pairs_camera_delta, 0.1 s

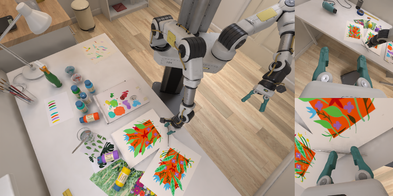R 124 186 884, -36 53 77, -26 -85 46, 34. L 499 31 698, -50 85 18, -82 -53 23, 72. Camera 909, 4 -46 -89

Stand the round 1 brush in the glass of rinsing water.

R: position x=+4 y=-14 z=+4 rotation rx=-0.4 ry=-11.4 rz=-22.9 | L: position x=+0 y=+0 z=+0 rotation rx=+0.0 ry=+0.1 rz=-0.1
